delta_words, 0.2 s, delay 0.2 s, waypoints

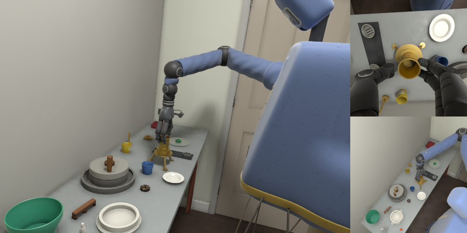R -9 432 1196, 0 100 0, -35 0 -94, 42, tips 0 -33 176, 15 32 178, -15 30 178. Base. Camera 579, 3 25 97, 99 -11 0

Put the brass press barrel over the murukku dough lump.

R right 1 near 2 cw 45 close 14t500530488i500476492m500476492 B500500500
